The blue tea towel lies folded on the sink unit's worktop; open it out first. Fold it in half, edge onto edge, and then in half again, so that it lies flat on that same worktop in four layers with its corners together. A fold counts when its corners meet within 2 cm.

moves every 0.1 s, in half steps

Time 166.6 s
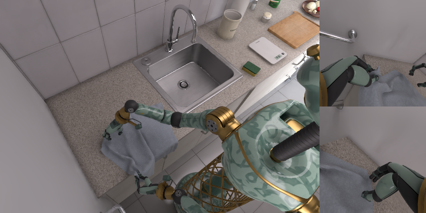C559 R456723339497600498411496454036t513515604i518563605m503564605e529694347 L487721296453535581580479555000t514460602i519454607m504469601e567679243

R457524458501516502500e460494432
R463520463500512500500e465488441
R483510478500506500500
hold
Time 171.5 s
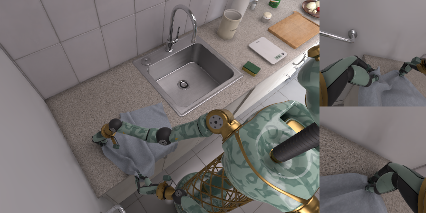C559 R441736336507600500400507497000t513531605i517541605m504539606e515686327 L488721296453535581581479555000t514460602i519454607m504469601e567679244

hold
hold
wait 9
R511468507498498514500e515516486 L506482508501504502500
R518436519498494527500e525528470 L507466515504506505500
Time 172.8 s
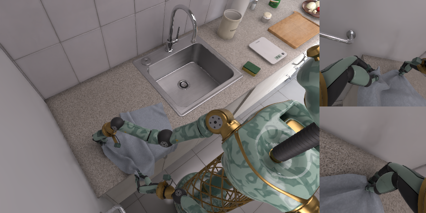C559 R442732337500600499400500496000t512532605i517542605m504540606e517688325 L487719297455534582582479554000t514460602i519454607m504469601e566678243

R525420532500492526500e516516478 L509456518505508509500
R525414539500492520500e502502499 L512450519506510511500
R524414544499492516500e494494518 L512446521507510512500
R523420546499492516500e490490526 L510448523506510511500
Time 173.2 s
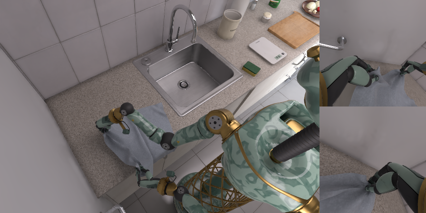C559 R445716344487599499401487491000t512532605i517542605m504540606e519691323 L489709301458528586586483548000t514460602i519454607m504469601e565675240

R515450529500494510500 L507466512
R507482509 L505488504502502503500
hold
hold
